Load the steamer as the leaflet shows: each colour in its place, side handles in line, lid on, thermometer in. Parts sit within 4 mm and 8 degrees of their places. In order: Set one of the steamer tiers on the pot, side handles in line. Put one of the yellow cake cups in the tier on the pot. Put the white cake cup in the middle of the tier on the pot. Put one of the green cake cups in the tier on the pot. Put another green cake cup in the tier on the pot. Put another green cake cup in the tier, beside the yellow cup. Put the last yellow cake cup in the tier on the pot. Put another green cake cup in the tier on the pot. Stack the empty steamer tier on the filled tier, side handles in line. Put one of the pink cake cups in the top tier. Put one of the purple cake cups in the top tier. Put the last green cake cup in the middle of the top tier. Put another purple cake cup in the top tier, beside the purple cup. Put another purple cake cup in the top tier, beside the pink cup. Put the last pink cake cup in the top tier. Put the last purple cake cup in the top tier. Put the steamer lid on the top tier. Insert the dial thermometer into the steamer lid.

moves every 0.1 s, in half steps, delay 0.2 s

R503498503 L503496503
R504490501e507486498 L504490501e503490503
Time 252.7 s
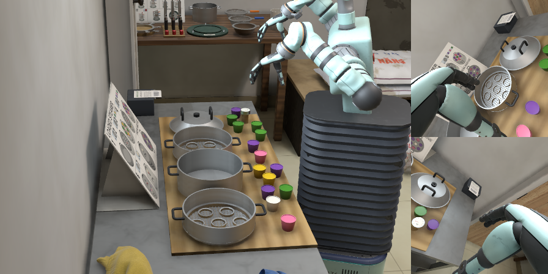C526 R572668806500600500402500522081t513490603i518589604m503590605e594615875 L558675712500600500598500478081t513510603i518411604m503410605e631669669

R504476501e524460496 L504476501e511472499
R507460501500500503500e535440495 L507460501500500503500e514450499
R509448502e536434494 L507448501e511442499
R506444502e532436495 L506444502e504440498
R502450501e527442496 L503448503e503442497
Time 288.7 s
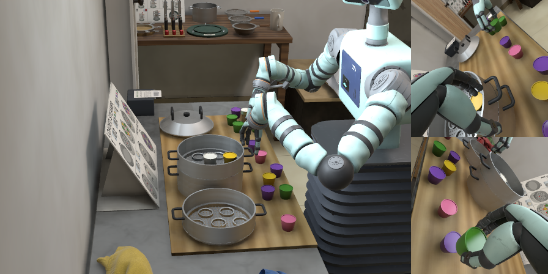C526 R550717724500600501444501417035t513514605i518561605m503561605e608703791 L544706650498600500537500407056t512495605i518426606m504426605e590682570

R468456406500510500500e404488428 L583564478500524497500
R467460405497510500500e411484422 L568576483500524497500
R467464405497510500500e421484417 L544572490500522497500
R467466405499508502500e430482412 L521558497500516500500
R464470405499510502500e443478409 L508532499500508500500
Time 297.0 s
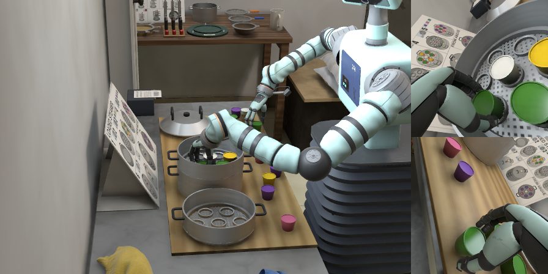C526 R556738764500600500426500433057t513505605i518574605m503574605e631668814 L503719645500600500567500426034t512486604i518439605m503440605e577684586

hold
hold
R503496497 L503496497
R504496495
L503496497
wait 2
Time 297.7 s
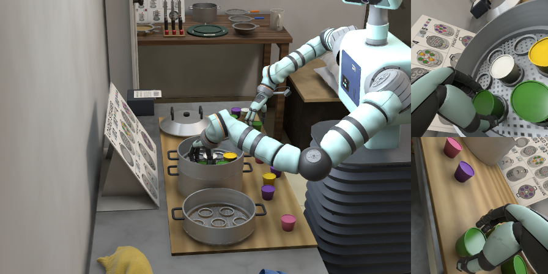C526 R556738763500600500426500433057t513505605i518574605m503574605e631668814 L503719645500600500567500426034t512486604i518439605m503440605e577684586

R502498501t500502500i500497500m500497500 L501498498500498500500t500487498i500508498m501505498
R500500503t500504500i500495500m500495500 Lt500496500i500503500m500502500
Ri500495500m500495500 L503496500500498500500t500501500i500499500m500499500
Rt500504500i500495500m500495500 Lt500501500i500498500
Rt500504500i500495500m500495500 L503496497t500501500i500498500m500498500
Ri500495500m500495500 Lt500502500i500498500m500497500
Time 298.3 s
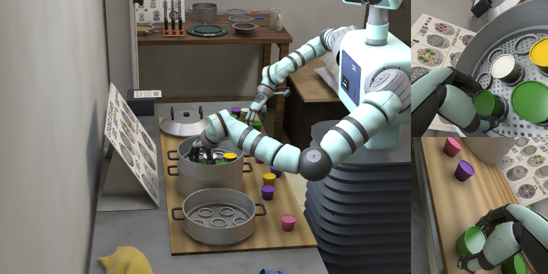C526 R556739764500600500426500433049t513508605i518569605m503569605e631668814 L503719645500600500568500427037t512488605i518438606m503439605e577684586

Rt500504500i500495500m500495500 Lt500505500i500493500m500492500
Rt500504500i500495500m500495500 L503494500t500508500i500490500m500489500
Rt500504500i500495500m500495500 L503478500t500505500
R501494498t499500500i499500500m500495500 L507460501500502500500
R503478497499504502500t500504499i500498499m500499499 L531446507500508500500
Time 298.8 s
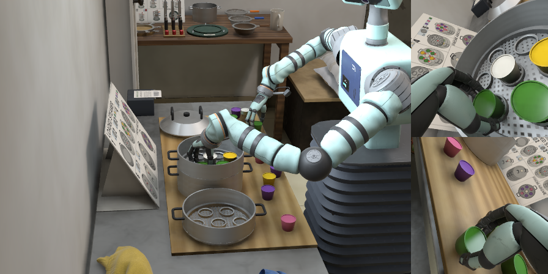C526 R556739764500600500426500433038t513512605i518563605m503562605e631668814 L503718645500600500568499427052t512494605i518429606m503429605e577683586

R499458492499510502500t500512498i500494499m500499499 L555442515500512500500
R490442468500518500500t501518497i500490498m500497499 L576450521500512500500
R479434444500522500500t501517497i499490498m500495499 L586462524500512500500
R472436427500522500500t501517497i499488498m500493499e451534491 L591476525501510498500
R468440422500520500500e433544484 L594486528501510498500
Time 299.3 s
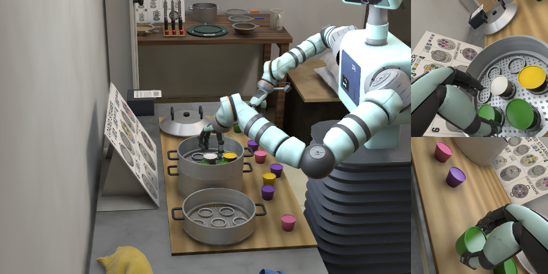C526 R554729759500600500420500440035t513514604i518562605m503562605e628666814 L516705648499600499562500421056t512495605i518427606m503426605e580679578

R467444421500518500500m501493498e418546477 L594496528501510498500
R468448416499516502500t502517497 L595506529500510497500
R466450415499516502500 L594516528500510497500
R466452415500516500500 L591530525501510498500e528534497
R467456414500514500500 L579548524501510498500e536548504
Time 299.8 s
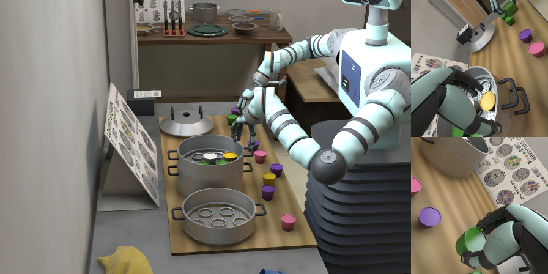C526 R545715738500600500410500455035t513514604i518561605m503560605e605678807 L541704656499600499555500416056t512495605i518427606m503426605e585681573

R466458412499514502500 L567564519501510498500e539552506
R466460412499514502500 L547576513501510498500e546554507
R466464412500514500500 L528580507501508498500e546552510
R464466411500516500500 L513566503
R463470410499516502500 L506548499
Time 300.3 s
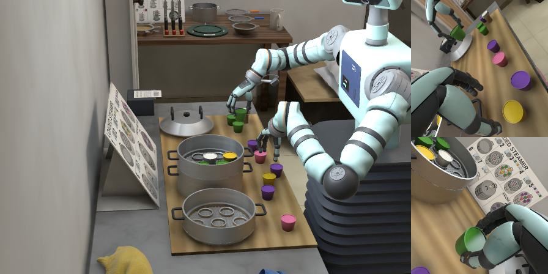C526 R534704714500600500405500468035t513514604i518561605m504560605e575682787 L558721661500600500547500412056t512495605i518427606m503426605e597695575

R463476410499516502500 L503524500
R464484408499518502500 L503506500
R466494410499520502500
R466508412497522500500
R470534426497524500500
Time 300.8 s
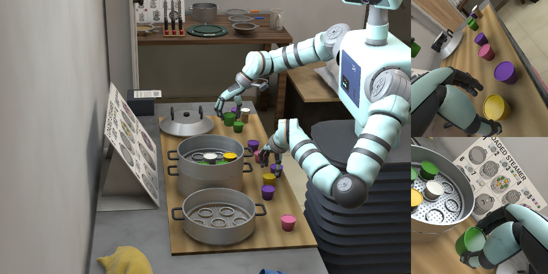C526 R523699689500600500401500485035t513514604i518561606m504560605e557678760 L559730661500600500546500411056t512495605i518427606m503426605e601698575

R479556444499524502500
R489558470499518502500
R496548492499510502500
R503528503
hold
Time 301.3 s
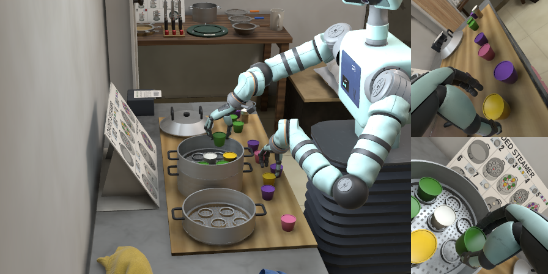C526 R516710673500600501400500504035t513514604i518561606m504560605e556683744 L559730661500600500546500411056t512495605i518427606m503426605e601698575

R502498504
hold
hold
hold
L502496504
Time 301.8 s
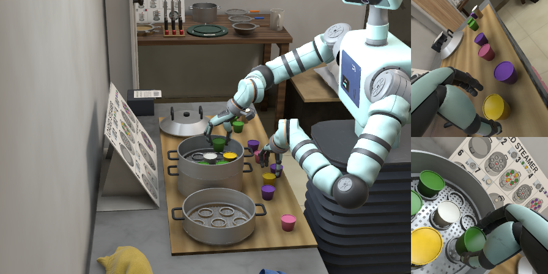C526 R516713673500600500400500505035t513514604i518561606m504560605e557683744 L559730661500600500546500411056t512495605i518427606m503426605e601698575

R502498504
hold
L502498501
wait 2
R500508503 L502518501
R499520504 L502536501500502500500
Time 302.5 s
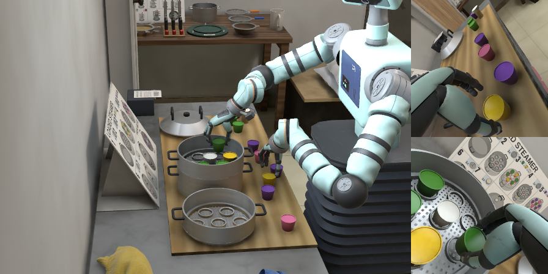C526 R516713674500600500400500505035t513514604i518561606m504560605e557683745 L559730661500600500546500411056t512495605i518427606m503426605e600698576

R502524504 L503534503
R503520503 L503526503
R502510501 L502514501
L502502501
hold
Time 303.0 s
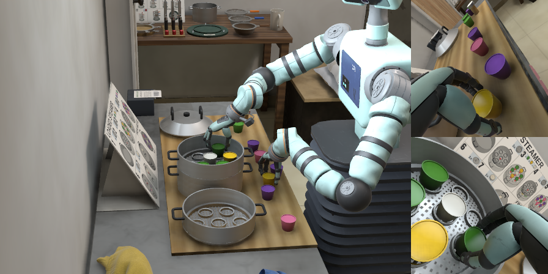C526 R516719674500600500400500505035t513514604i518561606m504560605e558686745 L559738661500600500545500411056t512495605i518427606m503426605e604702577

hold
Rt501513498i499491498m500496499 L502498501t500497500i500502500m500503500
R502498501500498500500t500504500i500497500m500499500 L500500500499498502500t500495500i500504500m500505500
Rt500499500i500501500m500501500
Rt500499500i500501500m500501500 Lt500496500i500504500m500505500
Rt500499500i500502500m500502500 Lt500496500i500505500m500505500
Rt500498500i500502500m500502500 Lt500496500m500505500
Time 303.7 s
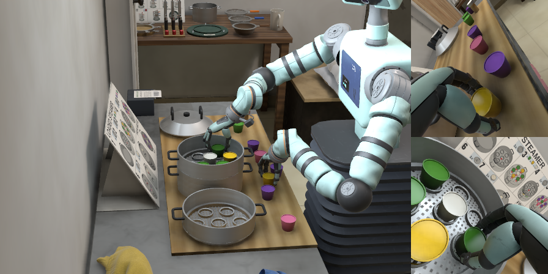C526 R516719674500600500400500504038t513512605i518562606m503562606e558686745 L559739661500600500546500411048t512491605i518430606m503431605e604702577

Rt500495500i500507500m500507500 Lt500496500i500505500m500505500
R504492501t500491500i500511500m500511500 Lt500496500i500505500m500505500
R504474501t500494500i500509500 Lt500496500i500506500m500505500
R503452505500498500500t500497500 L502492501t501500500i500501500m500501500
R507438529500488500500 L503474503t501494499i500504499m500501499
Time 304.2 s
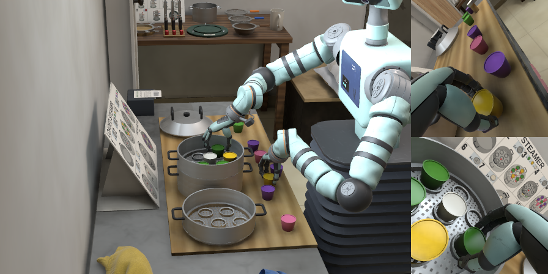C526 R516717674500600500400500504056t513505605i518573606m503572606e558685745 L559739661500600500546500411037t512487605i518437606m503438606e604702577

R515438557500478500500t500501500 L503450503t501487498i499507498m500503499
R522460583500476500500 L502422501t501482496i499511497m500505498
R527486600500478500500 L500404503500502500500e454458490
R527504605501480498500 L490396502500506500500t501483497i500512498m501506499e444446493
R527514605501484498500 L479398501500510500500e439436496
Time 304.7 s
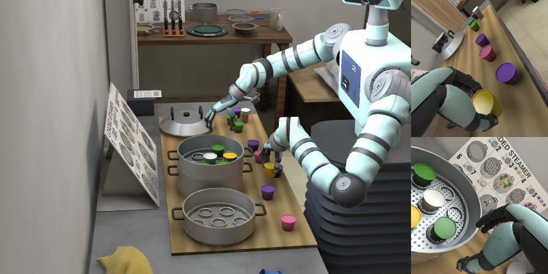C526 R520706691499600499401499487057t513505605i518574606m503574606e561682765 L559723661499600500546500411034t513485604i517438605m503439605e597695575

R526520604501486498500 L457406498500512497500e439432502
R527526603501486498500 L439418496500514497500e444438508
R525528601501486498500 L421436495500514500500e450452516
R527530600500486500500 L410454493500512500500e456466526
R528530598500486500500 L403470492502512501500
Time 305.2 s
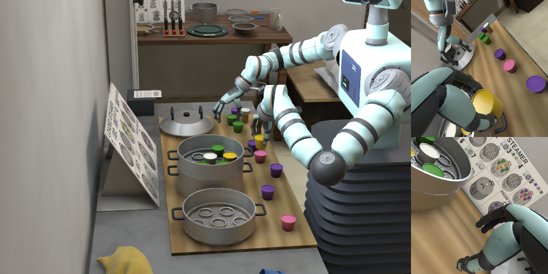C526 R527712719500600500404500472057t513505605i518574606m503574606e580680793 L545701661500600499535499406034t513485604i518438605m504439605e581679576

R525532598501486498500 L400484493500512503500
R526534597501486498500 L401498491499512502500
R526536597500484500500 L401508491499512502500
R525538593500482500500 L401518491500512503500
R524538587498480499500 L401528491500512503500
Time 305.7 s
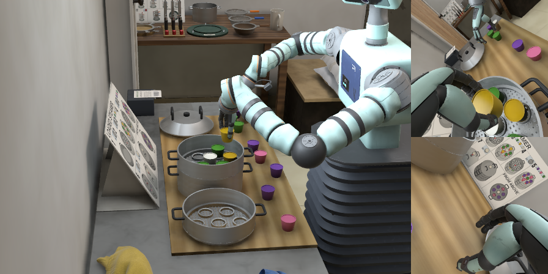C526 R535722746500600500409500459057t513505605i518574606m503574606e605667811 L517698659501600500523499403034t513485604i518438605m504439605e570673588

R520534571498478499500 L408540492500514503500
R513524550500480500500 L421550492499514504500
R507512524502488501500 L454554493497512503500
L483546496497508503500
R505496497 L498526496
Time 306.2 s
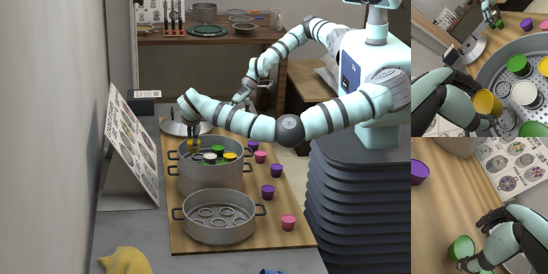C526 R539730763500600499417500444057t513505605i518574606m503574606e612656815 L495709658501600501510500401034t513485604i518438605m504439605e562669609

hold
hold
hold
hold
L501498498
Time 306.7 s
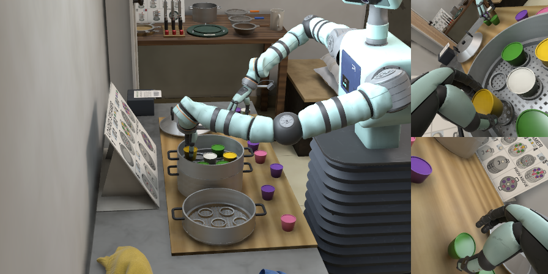C526 R539730763500600500417500444057t513505605i518574606m503574606e613655815 L494713658500600500509500400034t513485604i518438605m504439605e562670611

R503496497
R502496494
hold
hold
hold
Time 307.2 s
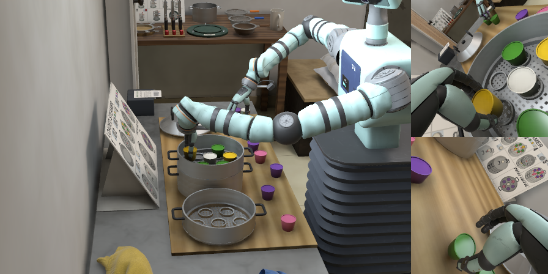C526 R539730762500600500417500444057t513505605i518574606m503574606e612656815 L494713658500600500509500400034t513485604i518438605m504439605e562670611

R500516500 L503512500500502500500
R499534502500498500500 L503526500
R499534502e498542493 L501526498
R501526498 L503520497
R504512498 L504510498
hold
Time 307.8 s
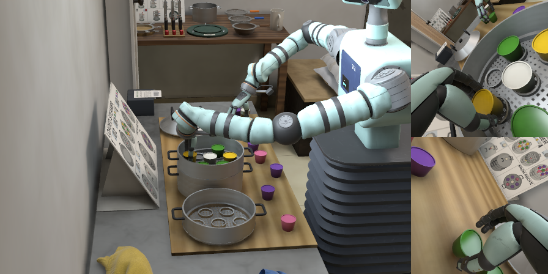C526 R538737763500600499418500443057t513505605i518574606m503574606e613663814 L493719658500600500508500400034t513485604i518438605m504439605e562672613

R501496498
hold
hold
hold
hold
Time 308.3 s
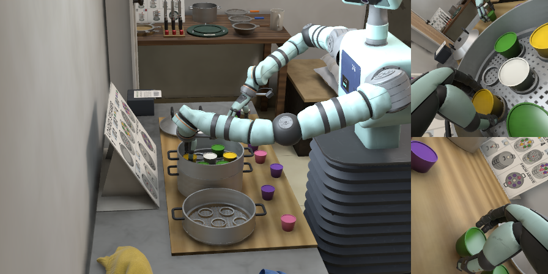C526 R538738763500600500418500443057t513505605i518574606m503574606e612664813 L494720658500600500508500400034t513485604i518438605m504439605e562672613

L504496495
hold
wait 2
R503498500t500504500i500497500m500495500 L504496498500498500500t501491499i500505499m500503499
R503500500 Lt499500500i500501500m500501500
Rm500495500 L504498498t500501500i500499500m500499500
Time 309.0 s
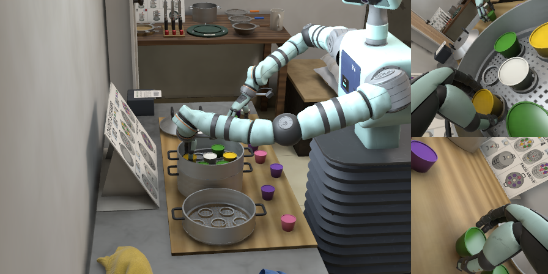C526 R538738763500600500418500443057t513505605i518574606m503574606e613664813 L494720658500600500508500400034t513485604i518438605m504439605e562672613

Rt500504500i500497500m500495500 Lt500501500i500498500m500498500
Ri500497500m500494500 Lt500501500i500498500m500497500
Rt500504500i500497500m500494500 Lt500502500i500497500m500497500
Rt500504500i500496500m500494500 Lt500508500i500492500m500491500
Rt500504500i500495500m500494500 L504492498i499491500m500490500
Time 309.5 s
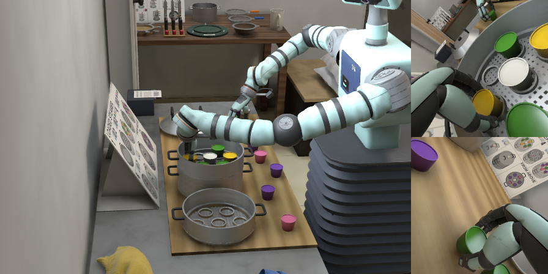C526 R538739763500600500418500443045t513510605i518570606m503566606e613664813 L494720658500600499509499400039t512488605i519436606m504437606e562673613

Rt500504500i500495500m500494500 L504476498502498501500
Rt499499499i500494499m500499499 L505456494
Rt499499500i500493500 L513440475506496502500
R504494498 L521432452512494502500
R502476494t500505500i500499500m500498500 L530448429513494500500
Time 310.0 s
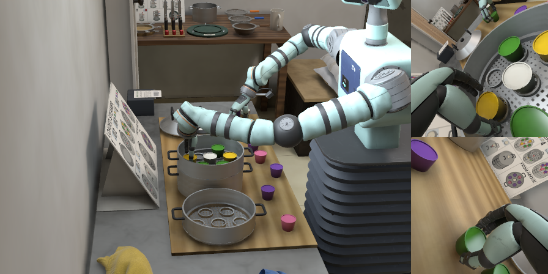C526 R538739763500600500418500443038t513512605i518562605m503561606e613664813 L494713657499600500510500400056t512495605i518427606m504426606e563672606

R499456489t501512498i499497498m500496499 L537470411512494502500
R488442467t501513498m500496499 L539488402510496500500
R479434444i500494499m500495499 L539500402510496500500
R473436429t501511499i500493499 L536510406510496500500
R471442422t501513498i500492498m501494498 L538514407508496499500
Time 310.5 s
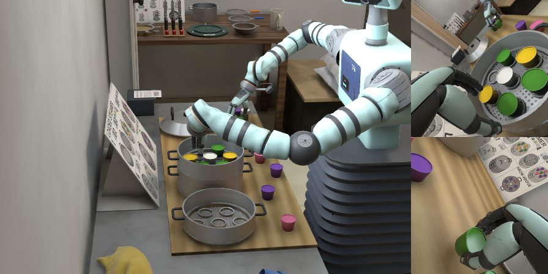C526 R536729758500600500418500443035t513513604i517561605m503561605e609661813 L502704636497599510515510402056t512495605i518427606m504426606e574676584

R469446418500500500500t501514498i499491498 L539518405507496501500
R469448418 L538522407507496501500
R469450415t501515498 L537524408507496501500
R469454415t501515497 L538526410507496501500
R467458414t501516497 L537530411507496501500
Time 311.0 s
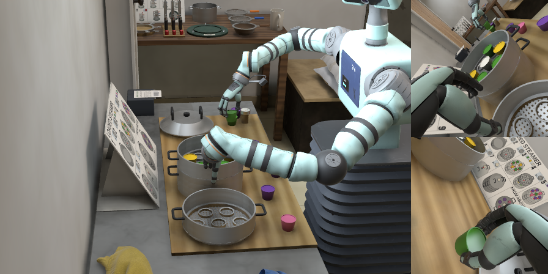C526 R527715736500600500418500443035t513513604i518560605m504560605e591668805 L511710610495598518519518404056t512495605i518427606m504426606e588681570

R466460415m500494498 L536532413507496501500
R467462414i500491498 L536536416508494499500
R467464414m500493498 L534538421510494500500
R466468412 L527534439509494502500
R466472412 L518528463509494502500
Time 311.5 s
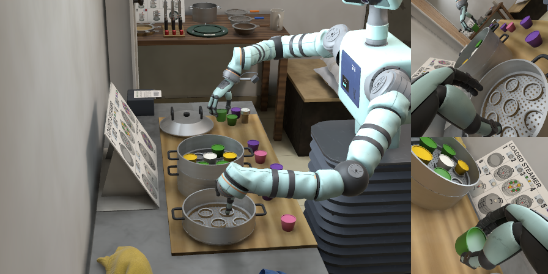C526 R517704713501600500418501443034t513514604i518561605m503560605e570671788 L521719586493596525524526406056t512495605i518427606m504426606e598683564

R466478410 L510516485
R464484411
R466496412e463508407 L502496501
R467510414
R472536427
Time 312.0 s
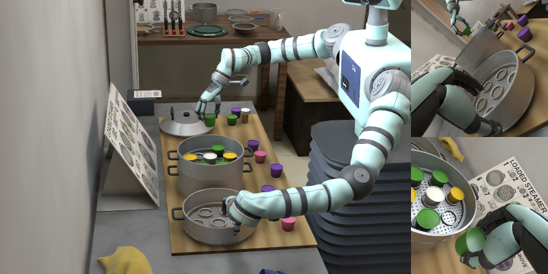C526 R508699690501600501418501443034t513514604i518560605m503560605e557670769 L523725579491595530526532409056t512495605i518427606m504426606e600685565

R478556445 L503496503
R490558471
R498548493
R502528504
hold
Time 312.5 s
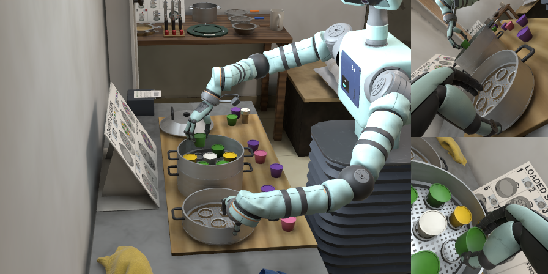C526 R500710672501600501418501443034t513514604i518560605m503560605e554675751 L523725578491595530526531409056t512495605i518427606m504426606e600685564

hold
hold
hold
hold
R502496504 L502494504
